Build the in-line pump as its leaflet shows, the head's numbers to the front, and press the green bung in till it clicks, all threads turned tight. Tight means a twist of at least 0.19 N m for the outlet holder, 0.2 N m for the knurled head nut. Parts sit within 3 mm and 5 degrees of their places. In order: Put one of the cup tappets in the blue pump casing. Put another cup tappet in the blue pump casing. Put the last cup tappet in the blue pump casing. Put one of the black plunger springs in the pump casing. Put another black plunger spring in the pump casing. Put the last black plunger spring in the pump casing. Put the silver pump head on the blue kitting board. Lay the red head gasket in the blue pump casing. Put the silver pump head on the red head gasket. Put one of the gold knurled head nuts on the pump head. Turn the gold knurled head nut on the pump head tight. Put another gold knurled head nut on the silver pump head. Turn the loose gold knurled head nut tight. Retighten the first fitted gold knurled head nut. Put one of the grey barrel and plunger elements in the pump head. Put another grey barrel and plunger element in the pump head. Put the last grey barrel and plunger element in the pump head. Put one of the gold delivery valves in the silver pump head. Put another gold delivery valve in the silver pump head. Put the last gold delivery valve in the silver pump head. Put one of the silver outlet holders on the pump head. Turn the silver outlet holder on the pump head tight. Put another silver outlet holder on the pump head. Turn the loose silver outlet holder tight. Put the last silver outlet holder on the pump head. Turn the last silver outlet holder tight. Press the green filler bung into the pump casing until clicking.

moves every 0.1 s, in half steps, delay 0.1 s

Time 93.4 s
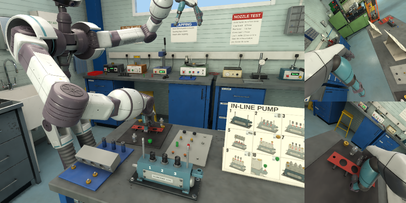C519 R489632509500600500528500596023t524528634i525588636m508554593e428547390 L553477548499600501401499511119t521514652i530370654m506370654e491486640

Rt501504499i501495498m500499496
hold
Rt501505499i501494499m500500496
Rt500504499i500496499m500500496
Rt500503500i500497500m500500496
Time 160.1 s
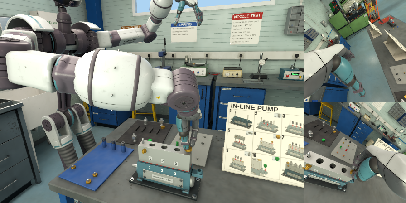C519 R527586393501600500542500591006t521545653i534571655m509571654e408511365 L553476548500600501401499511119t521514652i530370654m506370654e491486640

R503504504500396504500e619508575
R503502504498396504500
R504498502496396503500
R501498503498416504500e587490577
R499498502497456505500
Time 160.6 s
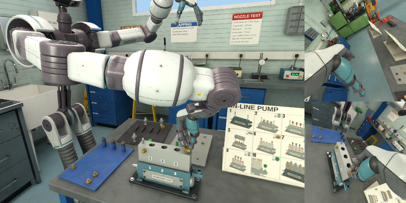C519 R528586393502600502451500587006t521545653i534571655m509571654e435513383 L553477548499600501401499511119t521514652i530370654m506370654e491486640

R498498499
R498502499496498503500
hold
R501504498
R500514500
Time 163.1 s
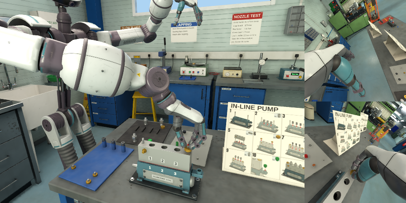C519 R528587394500600500598500478006t521544653i534571655m509571654e399496360 L553477548499600501401499511119t521514652i530370654m506370654e491486640

R499516497500576500500e538514514
R499518497501588503500e559510525
R499518497501600503500m500508504e576514536
R498518499501606503500e588518544
R498518499499606502500e591522550
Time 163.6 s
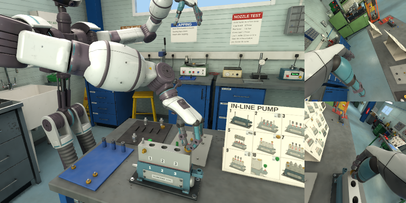C519 R528587394501600501558500418006t521544653i534571655m509571654e409498365 L553476548500600501401499511119t521514652i530370654m506370654e491486640

R498518499498604504500e590528557
R496518498500604504500m501508505e587532559
R496518498501606503500e579538560
R496514498501592503500e565536553
R497506501500552504500m500510505
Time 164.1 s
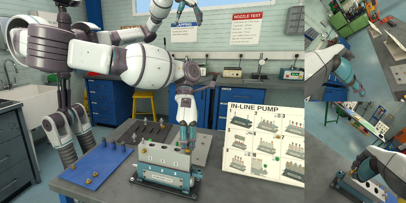C519 R528587393502600500466501406006t521544653i534571655m509570654e431504379 L553477548499600501401499511119t521514652i530370654m506370654e491486640

R496498500498506504500
R496498500499452502500
R496500498500414500500e439470452
R496500498501398498500m500496498
R496500498501396498500m500493496
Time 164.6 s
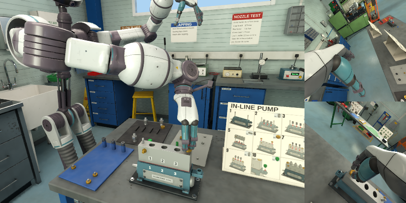C519 R528586393499600500504500400010t521544653i534571655m509578658e425502375 L553476548500600500401500511119t521514652i530370654m506370654e491486640

R496504500501394498500m500493496
R497504501501394498500
R498502499503396499500e407492453
R499502497503400499500
R499500497504412497500e436492472
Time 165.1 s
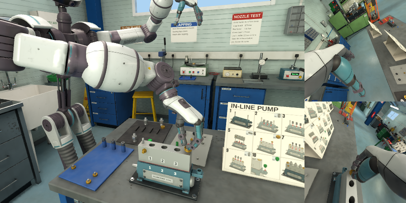C519 R527586394498600499579501438007t521544653i534571655m509571654e407500364 L553476548499600500401499511119t521514652i530370654m506370654e491486640

R498502499504424497500
R500500500504432497500
R500500500504438497500e479490494
R501500498503444499500
R501500498503448499500
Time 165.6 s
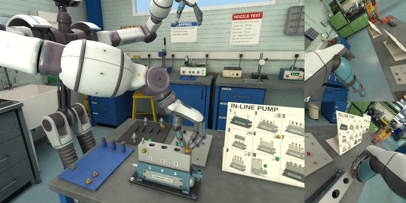C519 R527586393500600499600500505007t521544653i534571655m509571654e396497359 L553476548500600500401500511119t521514652i530370654m506370654e491486640

R498504499503450499500
R501502498503448499500e506516501
R503500499503448499500
R502502501502448501500
R498502499502446501500
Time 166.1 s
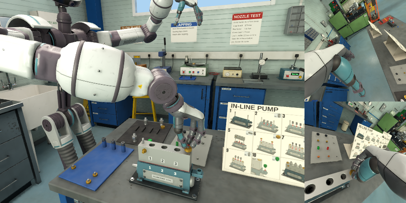C519 R527586393500600499586500550007t521544653i534571655m509571654e398502360 L553477548499600501401499511119t521514652i530370654m506370654e491486640

R501500498502438501500e537536516
R501502498501430503500
R502502501501420503500
R502504501501408503500e592526549
R504502502501400503500
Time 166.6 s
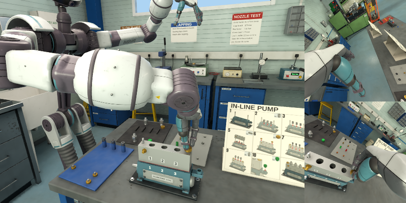C519 R527586393501600500534500594007t521544653i534571655m509571654e413511367 L553477548500600501401499511119t521514652i530370654m506370654e491486640

R505498503499396502500e619506575
R503502504498396504500
R501500503498396504500e613494591
R500500504497416505500
R501498503496456504500
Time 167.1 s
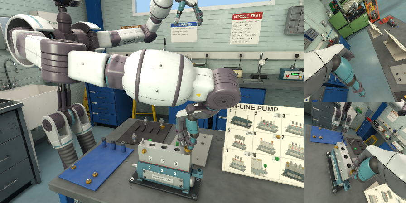C519 R528586393502600502446499584007t521544653i534571655m509571654e439512387 L553477548499600501401499511119t521514652i530370654m506370654e491486640

hold
hold
hold
hold
R502510501
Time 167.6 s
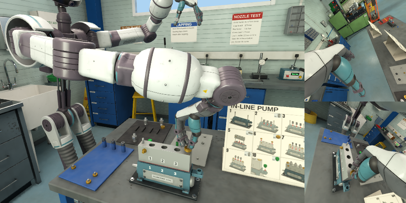C519 R528586393500600500442500581007t521544653i534571655m509571654e441512389 L553476548500600501401499511119t521514652i530370654m506370654e491486640

R502518501500506500500
R500516500500542500500
R499514497500582500500m500502502e426508434
R498514495500600500500t500501500e399504416
R496514494501604498500m500504503e386502416
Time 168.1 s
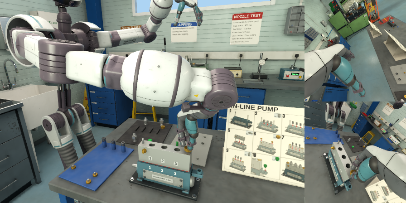C519 R528587394500600499478501598006t521544653i534571655m509569652e434513383 L553477549499600500401499511119t521514652i530370654m506370654e491486640

R496514494501606498500e380498422
R496514494503604499500m500504504e388490433
R497514496503594499500m501504504e405484448
R497514496502582496500m501505504e425476462
R497514496502572496500m501506504e442468473
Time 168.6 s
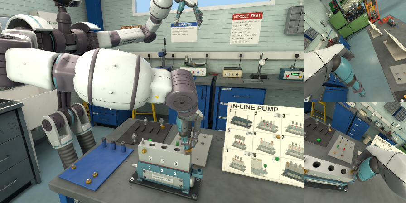C519 R528587394500600499569501573005t521545653i534571655m509569653e404507363 L553477548499600500401499511119t521514652i530370654m506370654e491486640

R495514497503562499500m501506505
R496514498502554501500m500506504
R498516499502550501500m500506504e491450496
R498516499500550500500m500507504
R496516498500550500500
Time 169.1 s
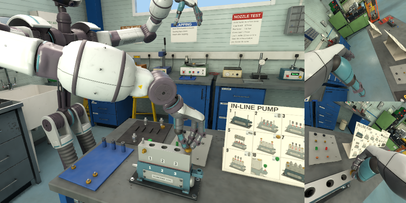C519 R528587394501600500594500534005t521545653i534571655m509569654e399498360 L553477548499600501401499511119t521514652i530370654m506370654e491486640

R496516498502548501500e496496498
R496516498501548503500m501508504e496514498
R496516498501550503500m501508504e502514501
R498516499502556501500m501508504e510512503
R498516499500564500500e519514507
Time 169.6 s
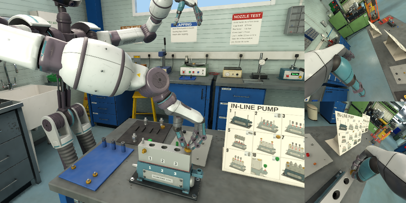C519 R528587394501600500598499483006t521545653i534571655m509571654e399494360 L553477548499600501401499511119t521514652i530370654m506370654e491486640

R498516499499572502500e532516512
R500516500501584503500m500508504e550514521
R499518497502596501500e570516531
R499518497499602502500e583516540
R499518497499604502500m500507504e592520549
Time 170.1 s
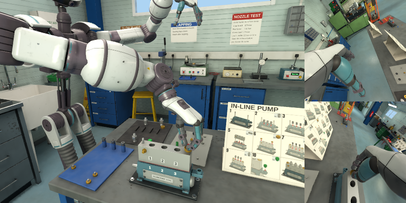C519 R528587394501600501556500417006t521545653i534571655m509571655e412497366 L553477548499600501401499511119t521514652i530370654m506370654e491486640

R498518499501606503500e591524555
R498518499501606503500e588530560
R498518499500606504500e583536562
R497518501500602504500e575540560
R497510501500570504500
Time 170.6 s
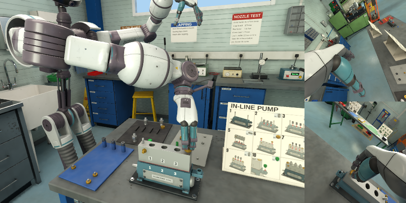C519 R528587393502600500472501404005t521545653i534571655m509570654e430502378 L553477548499600501401499511119t521514652i530370654m506370654e491486640

R497500501501526503500m501509504
R496498500499472502500
R495500497500424500500e451472460
R495500497500400500500m500503501
R496498500501396498500m499495498
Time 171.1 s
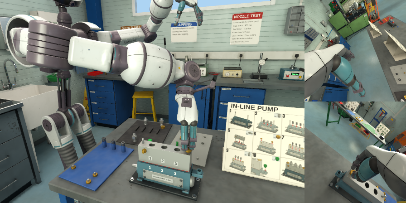C519 R528586393499600500496500400009t521545653i534571655m510578658e427501376 L553476548500600500401500511119t521514652i530370654m506370654e491486640

R497504501501396498500m499493497
R498504499501396498500
R500502500501394498500e406492451
R498502499503396499500
R496500498504406497500e427492468
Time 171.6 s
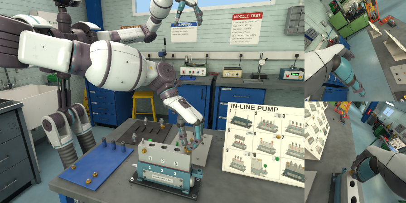C519 R528587394498600499580501440006t521545653i534571655m509572655e405498363 L553476548500600500401499511119t521514652i530370654m506370654e491486640

R498500499504418497500
R500500500504426497500
R500502500504436497500
R501502498503444499500e487492495
R501502498503448499500
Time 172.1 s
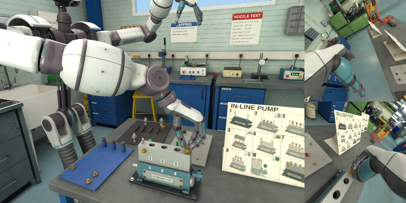C519 R527587393499600499600501501006t521545653i534571655m509572655e397496360 L553477548499600501401499511119t521514652i530370654m506370654e491486640

R501500498503450499500
R499502497503450499500
R501500498503448499500
R500500500502448501500
R500500500502446501500
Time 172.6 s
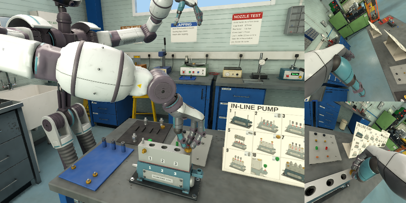C519 R527586393500600499591500543006t521545653i534571655m509572655e397500360 L553476548500600501401499511119t521514652i530370654m506370654e491486640

R501502498502440501500
R500504500502432501500
R502502501502426501500
R503502499501414503500e584524542
R502502501499402502500
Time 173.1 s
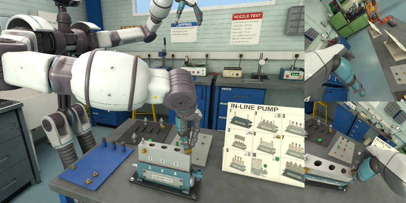C519 R527586393501600500549499587006t521545653i534571655m509572655e406511364 L553476548500600501401499511119t521514652i530370654m506370654e491486640

R503500504499396502500
R503500504498396504500e621502584
R503500504497396505500
R503498504497402505500e604488586
R501502503497438505500
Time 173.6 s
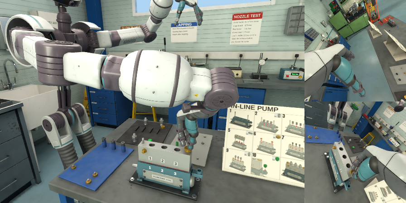C519 R528586393502600501457500590006t521545653i534571655m509571655e433513382 L553476548500600501401500511119t521514652i530370654m506370654e491485640

hold
hold
R496500498
hold
R502502501
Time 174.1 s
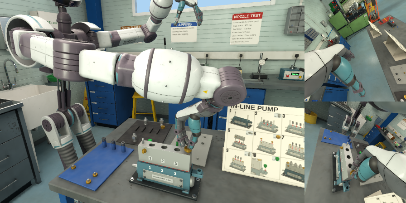C519 R528586393500600500442500581006t521545653i534571655m509571655e441512389 L553477548499600501401499511119t521514652i530370654m506370654e491486640

R502510501
R500520500500506500500
R499516497500542500500
R499514497498582499500e427510436
R498514495500600500500m501503502e398506417
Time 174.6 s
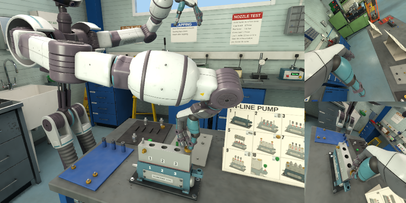C519 R528587394500600499469501595005t521545653i534571655m509569653e434514383 L553477549499600500401499511119t521514652i530370654m506370654e491486640

R497514492501604498500e386504416
R496514494501606498500m501503502e380500422
R496514494501604498500e386490433
R496514496504594497500t500499500m500503503e403484449
R495514497504582497500m500504504e423478461
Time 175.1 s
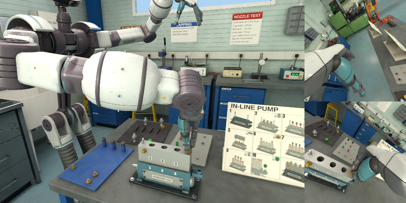C519 R528587394500600499551501586005t521545653i534571655m509570653e412512367 L553477548499600500401499511119t521514652i530370654m506370654e491486640

R495514497503572499500e443470471
R496514498503564499500e461466480
R496514498500556500500m500505504e477454488
R496514498500552500500e489450495
R496514498502552501500
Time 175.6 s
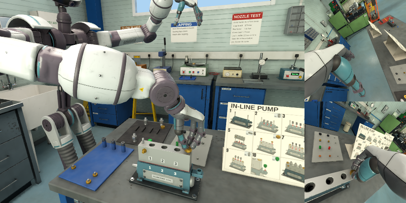C519 R528587394501600500593500537006t521544653i534571655m509569654e398499360 L553477548499600500401499511119t521514652i530370654m506370654e491486640

R496516498502550501500m501506504e496476498
R496516498499548502500e495502497
R496516498499550502500m501507503
R496516498502550501500
R496516498502558501500
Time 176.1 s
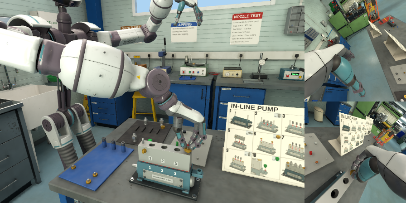C519 R528587394501600500600499492006t521544653i534571655m509571654e397497360 L553477548499600501401499511119t521514652i530370654m506370654e491486640

R496516498501568503500
R498516499499574502500m500506504e535512515
R498516499499586502500e554510523
R500516500501598503500e573514532
R498518499501604503500e585520540
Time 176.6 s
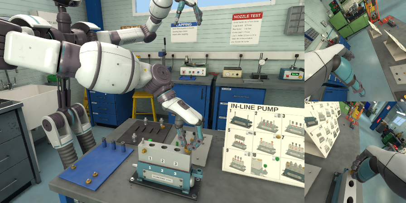C519 R528587394501600501568500427006t521544653i534571655m509571655e408500364 L553477548499600501401499511119t521514652i530370654m506370654e491486640

R498518499499604502500e589520549
R498518499498604504500e592526557
R498518499500604504500m500507503e588532560
R498518499501606503500e583536562
R497516501501598503500e571538558
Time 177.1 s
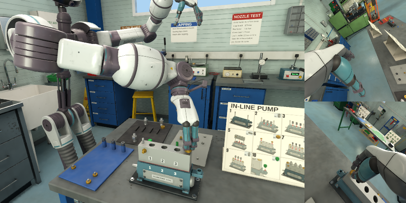C519 R528588393501600501478501402008t521544653i534571655m509575656e430506378 L553477548499600501401499511119t521514652i530370654m506370654e491486640

R499500502498562504500m500501500
R498492499498516504500t500501500m500495498
R498490499499460502500m500495498
R496496500499418502500m500496498
R496500500500400500500
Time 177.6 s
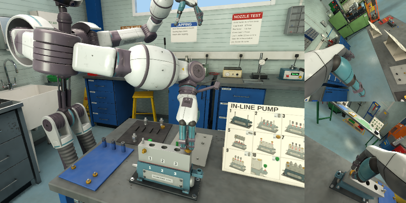C519 R528587393500600500472500404007t521545653i534571655m509572655e432507381 L553476548499600500401499511119t521514652i530370654m506370654e491486640

R498502499501396498500
R498502499501396498500e411482442
R498504499501396498500
R498502499501396498500e408488451
R498500499503398499500
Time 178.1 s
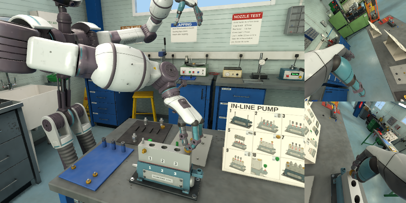C519 R528587393499600499563500422006t521545653i534571655m509571654e412502366 L553477548499600500401499511119t521514652i530370654m506370654e491486640

R497500501504408497500e431490472
R499500497504420497500
R499500497504428497500
R500504500504436500500
R501504498503444499500e489494495
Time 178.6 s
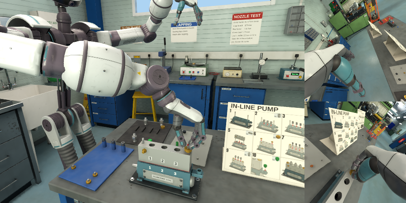C519 R527587394499600499600501494006t521545653i534571655m509571654e397499359 L553477548499600501401499511119t521514652i530370654m506370654e491486640

R501500498503448499500
R499500497503450499500
R501498498503448499500e505514503
R501500498503448499500
R503500499503448499500
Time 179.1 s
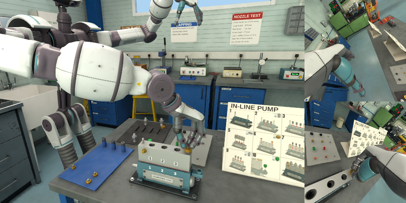C519 R527586393501600499591500541006t521545653i534571655m509571654e397501360 L553476548500600501401500511119t521514652i530370654m506370654e491486640

R500504500502446501500e524534510
R501502498501438503500
R503500499501430503500
R502502501501422503500e566534533
R502502501501410503500
